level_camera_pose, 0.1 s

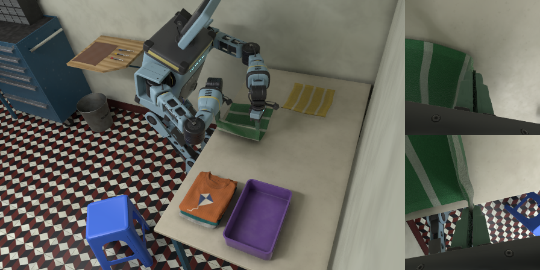R -82 1218 1336, -4 100 -8, -42 -9 -90, 4. L 121 1217 1237, -4 100 -8, -42 -9 -90, 2. Base. Camera 2118, -10 70 70, 99 13 0
R479804584496600492458491410004 L530804559496600492458491410002 B500500500

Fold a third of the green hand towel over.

R481807588496599490459490410000 L532806564495599491460490409000
